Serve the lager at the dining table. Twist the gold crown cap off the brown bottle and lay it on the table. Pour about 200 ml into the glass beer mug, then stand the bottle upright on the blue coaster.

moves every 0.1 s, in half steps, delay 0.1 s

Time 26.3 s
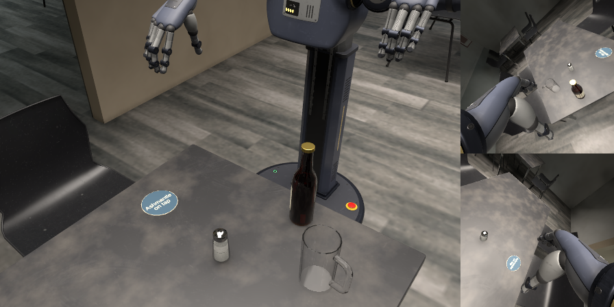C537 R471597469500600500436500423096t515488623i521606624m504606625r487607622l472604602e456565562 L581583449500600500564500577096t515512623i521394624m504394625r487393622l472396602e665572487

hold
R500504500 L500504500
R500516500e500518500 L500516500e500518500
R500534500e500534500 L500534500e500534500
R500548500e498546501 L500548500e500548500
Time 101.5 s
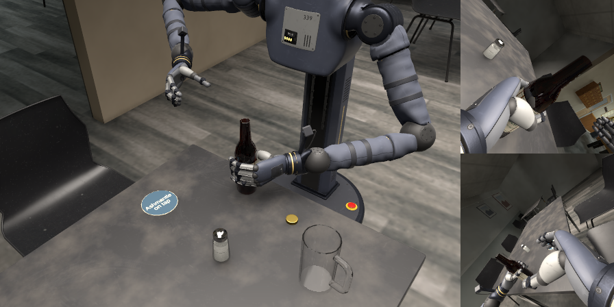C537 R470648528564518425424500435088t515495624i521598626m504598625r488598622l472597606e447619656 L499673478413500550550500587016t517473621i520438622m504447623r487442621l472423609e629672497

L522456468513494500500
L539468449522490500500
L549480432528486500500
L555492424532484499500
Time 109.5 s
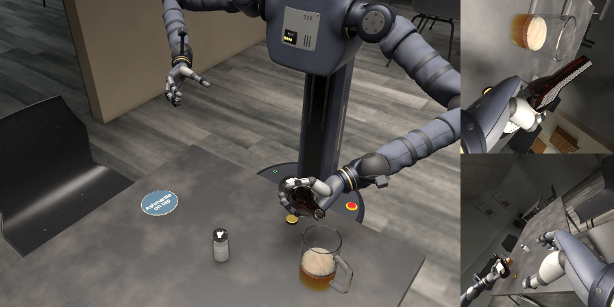C537 R470648528564518425424500435088t515495624i521598626m504598625r488598622l472597606e447619656 L528665430405470503527421555015t518473621i520438623m504447625r488442620l472426609e648644482

L498502507464500494500
L495498510464500494500
L474492516464498494500
L447490524464498494500
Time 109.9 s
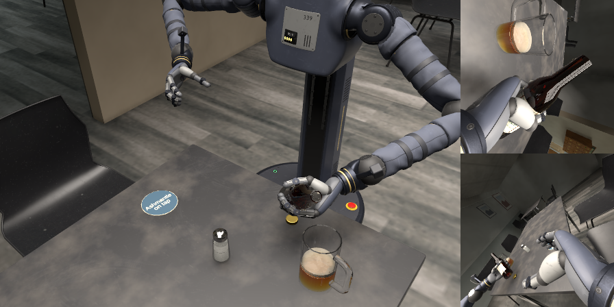C537 R470648528564518425424500435088t515495624i521598626m504598625r488598622l472597606e447619656 L527665432404475509524435572015t518473621i520438623m504447625r488442620l472426609e648648484

L423488529466498494500e450468446
L410490534470498494500e432482449
L403492537474498493500
L400490536476498494500
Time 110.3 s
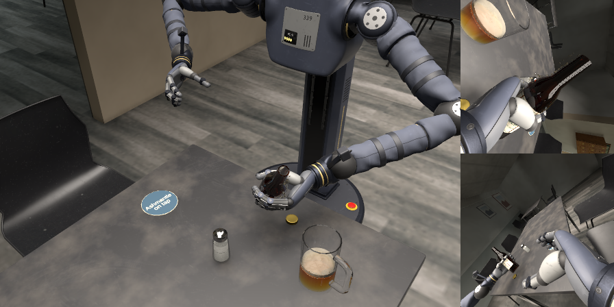C537 R470648528564518425424500435088t515495624i521598626m504598625r488598622l472597606e447619656 L510663439403481513521454586015t518473621i519438623m504447625r488442620l472426609e638644475

L398490534478498493500
L398490534479498495500
L398488534479498495500
L398490536481498494500
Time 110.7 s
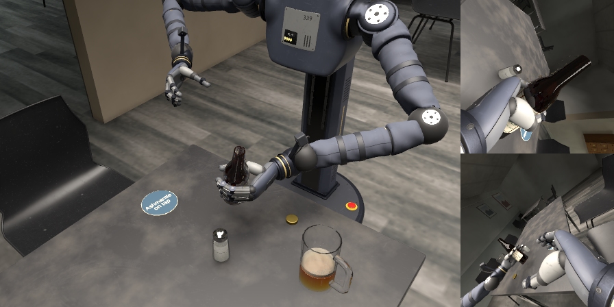C537 R470648528564518425424500435088t515495624i521598626m504598625r488598622l472597606e447619656 L488662446402486515518468593015t518473621i519438623m504447625r488442620l472426609e619646469

L399490534481498496500
L399492534481498496500
L400494536481496494500
L400494536481496494500
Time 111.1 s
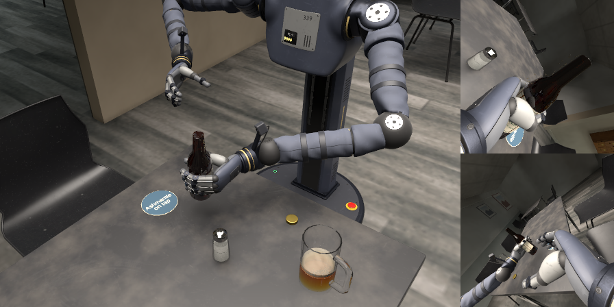C537 R470648528564518425424500435088t515495624i521598626m504598625r488598622l472597606e447619656 L467661454402491515516482597015t518473621i519438623m504447625r488442620l472426609e598649470

L406500533481498496500
L413502529483498496500
L423508527486498497500
L434512523489498498500
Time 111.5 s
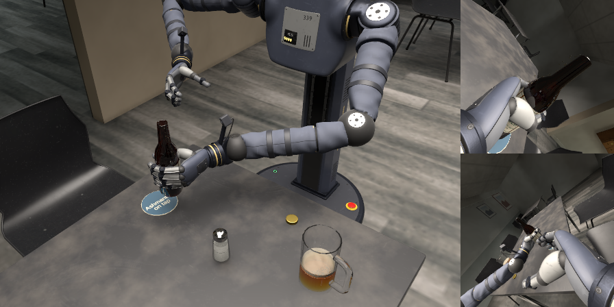C537 R470648528564518425424500435088t515495624i521598626m504598625r488598622l472597606e447619656 L447661460401496514514494599015t518473621i519438623m504447625r488442620l472426609e577650475

L454526515490498497500
L475538507
L491542504
L498538501
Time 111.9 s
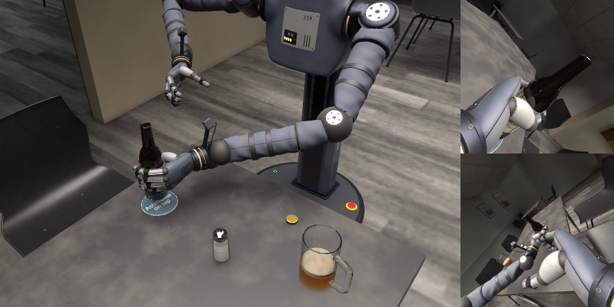C537 R470648528564518425424500435088t515495624i521598626m504598625r488598622l472597606e447619656 L438667464401497514514500599015t518473621i519438623m504447625r488442620l472426609e565652483

L502530499
L503522501
L503512501499500498500
hold
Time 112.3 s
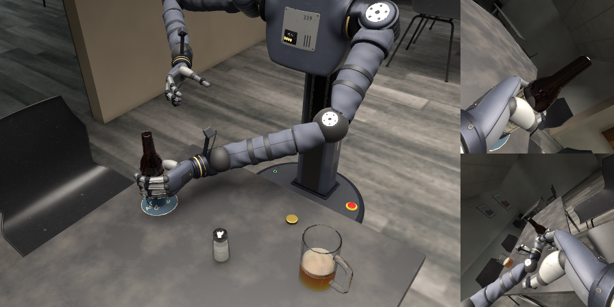C537 R470647529564518425424500435088t515495624i521598626m504598625r488598622l472597606e447619656 L438673464401497514514500599015t518473621i520438623m504447625r488442620l472426609e564655486

hold
hold
hold
hold
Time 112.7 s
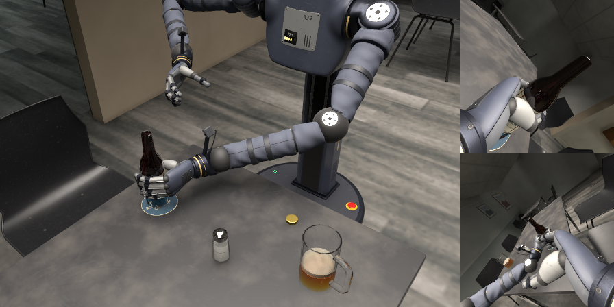C537 R470648529564518425424500435088t515495624i521598626m504598625r488598622l472597606e447619656 L438673464401498514514501599015t518473621i520438623m504447625r488442620l472426609e564655486

hold
hold
hold
Lt501478494i500512497m501508497l500502500
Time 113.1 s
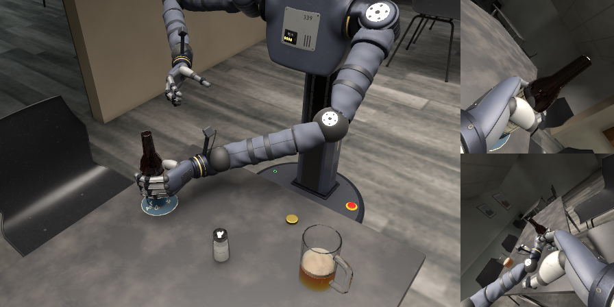C537 R470648529564518425424500435088t515495624i521598626m504598625r488598622l472597606e447619656 L438673464401498514514501599015t518473621i520438623m504447625r488442620l472426609e564655486

Lt500496500i500502500m500501500r500501500l500501500
L501506497501500502500t500501500i500499500m500499500r500499500l500499500
Lt500501500i500498500m500498500r500497500l500497500
L502506499t500500499i500497500m500497499r500496500l500496500
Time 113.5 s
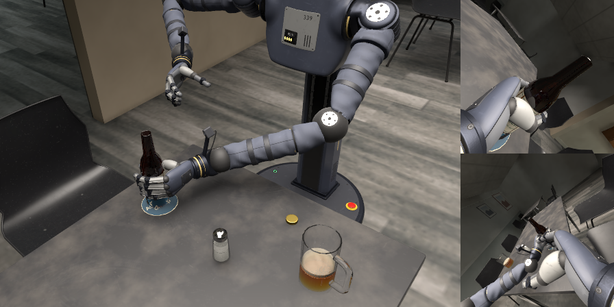C537 R470647529564518425424500435088t515495624i521598626m504598625r488598622l472597606e447619656 L438673464401497514514501599022t518478621i520436623m504445625r488442620l472425609e563655487

L504506499502500499500t499503501i500493501m500491500r500490501l500495500
Lt497515502i500480502m500474500r500483501l499485499
Lt497524503i501473502m500470501r500476502l499483498
Lt496534499i501474502m500469500r500473500l501483495
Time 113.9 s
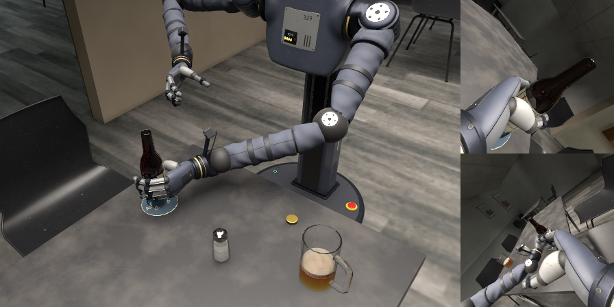C537 R470648529564518425424500435088t515495624i521598626m504598625r488598622l472597606e447619656 L438674464401498514514500599047t517487623i520422625m504428625r488428621l472412609e564655487

Lt498520500i501486501m500479500r500479500l501491496
Lt500504500i501495500r500487499l500496498
Lt501493501i500500499
Lt501497501i500496499m500496500r500494500l500498499
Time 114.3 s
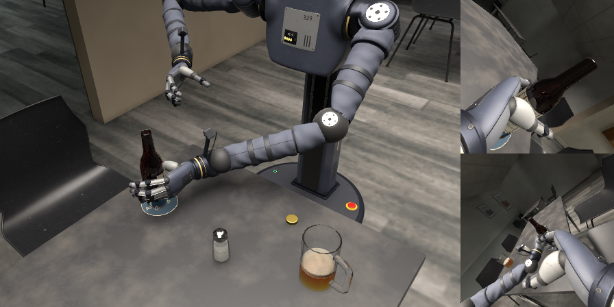C537 R470648528564518425424500435088t515495624i521598626m504598625r488598622l472597606e447619656 L438674464401498514514501599092t515509624i521402626m504402626r487403622l472401605e564655487

hold
Ll500498499
hold
L508498499t500504499i500496499m500495500r500495500l500497498e507494491
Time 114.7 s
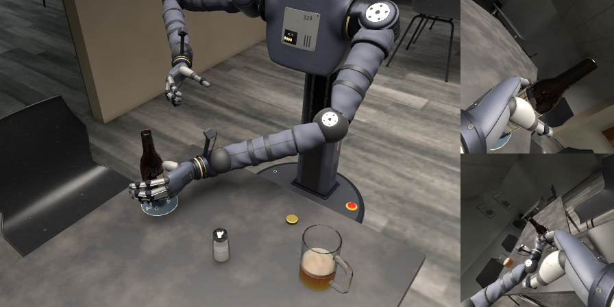C537 R470648528564518425424500435088t515495624i521598626m504598625r488598622l472597606e447619656 L438674464401498514514500599095t515508624i521398625m504399626r487398622l472398604e564655487

L528494496
L550490492
L569488491
L579478489
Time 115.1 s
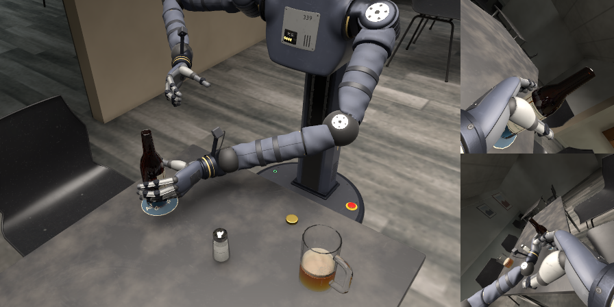C537 R470648528564518425424500435088t515495624i521598626m504598625r488598622l472597606e447619656 L445672462401498514514500599096t515512623i521394624m503394626r487393622l473398604e570655483

L584466490e588486456
L579454489e583476458
L565444490e568470464
L549440494e553468469
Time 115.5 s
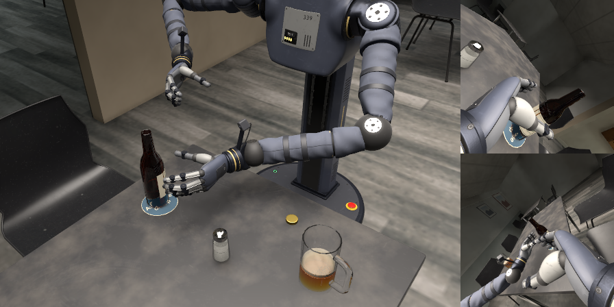C537 R470647528564518425424500435088t515495624i521598626m504598625r488598622l472597606e447619656 L464663460401498513513500599096t515512623i521394624m503394626r487393622l473398604e591651472

L535440495
L526446496
L523454498
L516466498
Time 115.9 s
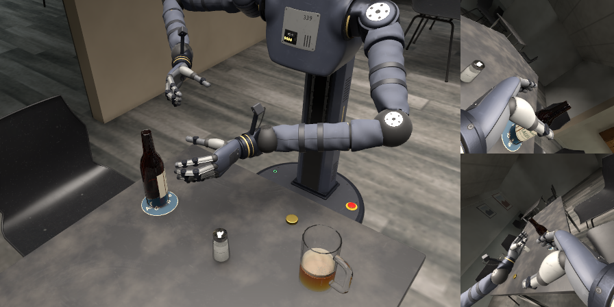C537 R470648528564518425424500435088t515495624i521598626m504598625r488598622l472597606e447619656 L470653459401498514514500599096t515512623i521394624m503394626r487393622l473398604e597646468

L508482499
hold
hold
hold
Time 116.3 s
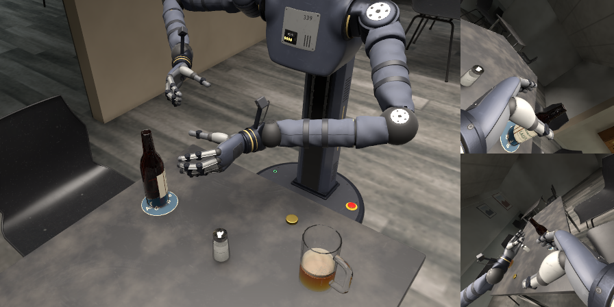C537 R470648528564518425424500435088t515495624i521598626m504598625r488598622l472597606e447619656 L471649459401498514514500599096t515512623i521394624m503394626r487393622l473398604e599644467

hold
hold
hold
hold
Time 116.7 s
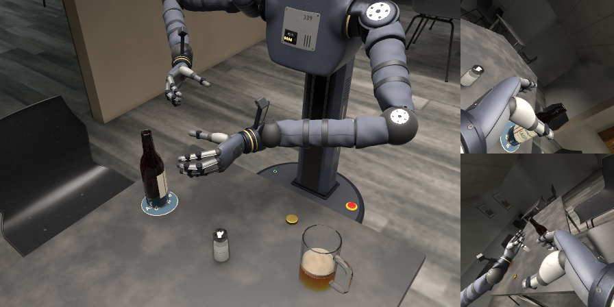C537 R470648528564518425424500435088t515495624i521598626m504598625r488598622l472597606e447619656 L471650459401498514514500599096t515512623i521394624m503394626r487393622l473398604e599644467

hold
hold
hold
hold
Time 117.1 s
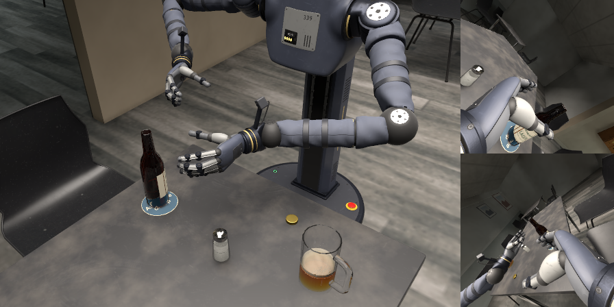C537 R470648528564518425424500435088t515495624i521598626m504598625r488598622l472597606e447619656 L471650459401498514514500599096t515512623i521394624m503394626r487393622l473398604e599644467

hold
hold
hold
hold
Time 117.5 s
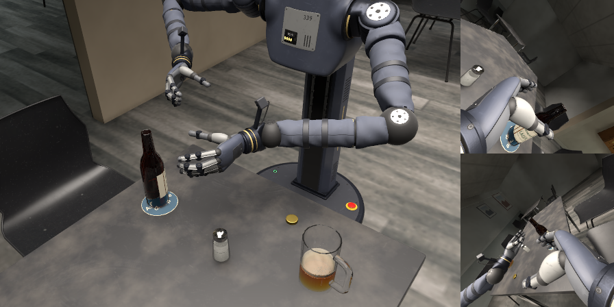C537 R470648528564518425424500435088t515495624i521598626m504598625r488598622l472597606e447619656 L471650459401498514514500599096t515512623i521394624m503394626r487393622l473398604e599644467

done
